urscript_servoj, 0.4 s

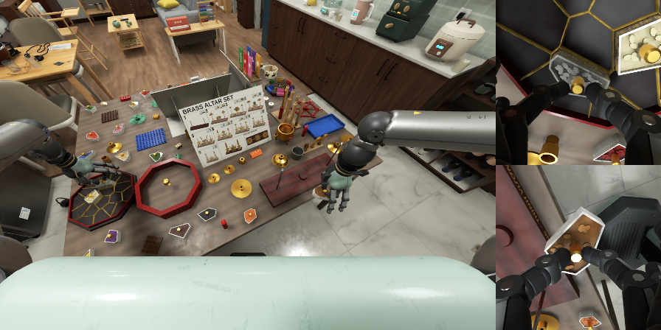R joints 106 59 -126 124 -68 -4 -38, 403 -303 141, -3 -1 -100, -99 -16 3, 8, tips 0 -16 144, 23 77 145, 0 10 147, -23 77 145. L joints 79 60 -114 40 -62 23 26, 493 676 62, 3 -4 -100, -64 77 -5, 14, tips 0 16 144, 23 -79 145, 0 -16 146, -23 -79 145. Torso joints 791. Base. Head 0 56. Camera 127 1 725, 56 0 -83, 0 -100 0
servoj([1.8561, 1.0244, -2.2007, 2.1616, -1.1900, -0.0687, -0.6557]) # right
rq_move(238) # right
set_thumb([0.000, -0.016, 0.144]) # right
set_index([0.023, 0.077, 0.145]) # right
set_middle([0.000, 0.010, 0.147]) # right
set_ring([-0.023, 0.077, 0.145]) # right
servoj([1.3842, 1.0545, -1.9816, 0.7038, -1.0751, 0.4040, 0.4573]) # left
rq_move(226) # left
set_thumb([0.000, 0.016, 0.144]) # left
set_index([0.023, -0.079, 0.145]) # left
set_middle([0.000, -0.016, 0.146]) # left
set_ring([-0.023, -0.079, 0.145]) # left
set_torso([0.791])
set_base([0.000, 0.000, 0.0000])
set_head([-0.0016, 0.9721])

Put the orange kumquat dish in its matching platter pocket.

servoj([1.8570, 1.0249, -2.2004, 2.1624, -1.1907, -0.0683, -0.6554]) # right
rq_move(255) # right
set_thumb([0.000, -0.006, 0.140]) # right
set_middle([0.000, -0.006, 0.139]) # right
servoj([1.5434, 1.2517, -1.8917, 1.1445, -1.2173, 0.1741, 0.5565]) # left
rq_move(182) # left
set_thumb([0.000, 0.028, 0.145]) # left
set_index([0.023, -0.099, 0.131]) # left
set_middle([0.000, -0.026, 0.146]) # left
set_ring([-0.023, -0.099, 0.131]) # left
set_base([0.000, 0.000, 0.0001])
set_head([0.0007, 0.9699])
